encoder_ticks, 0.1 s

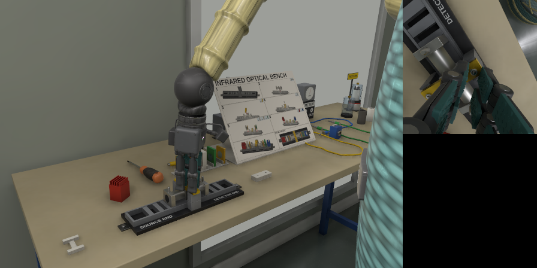R joints 136 41 13 130 89 36 -126, 554 -305 79, 7 1 -100, -23 97 0, 15. Torso joints 777. Camera 213 299 433, 43 -85 -32, -89 -45 0
3598,2513,2191,3529,3058,2452,619,15,777

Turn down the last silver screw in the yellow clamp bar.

3597,2516,2192,3527,3068,2446,471,15,777
